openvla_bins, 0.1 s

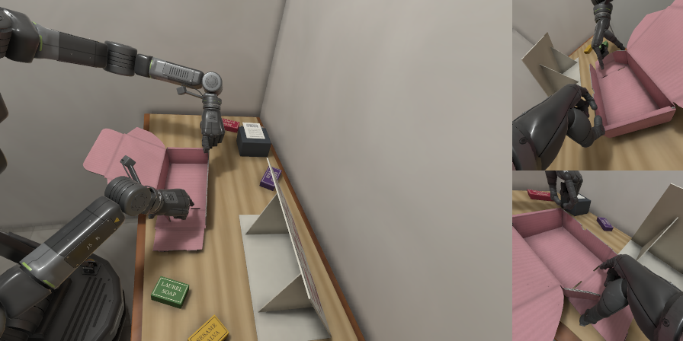R -244 114 807, -27 50 82, 87 -24 43, 72, tips 15 -12 123, 15 105 124, 6 44 74, -10 41 66, -21 39 60. L -180 -75 968, -23 78 58, -25 -62 75, 3, tips 17 -37 107, 18 -65 107, 6 -44 64, -10 -41 57, -22 -41 52. Base. Camera 716, 19 -74 -65

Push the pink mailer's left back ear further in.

128 128 128 128 128 128 192 128 128 128 128 128 128 128 128 128 128 128 128 128 128 128 127 128 129 126 137 139 34 128 128 128 127 123 128 128 128 128 128 128 128 128 128 128 128 128 128
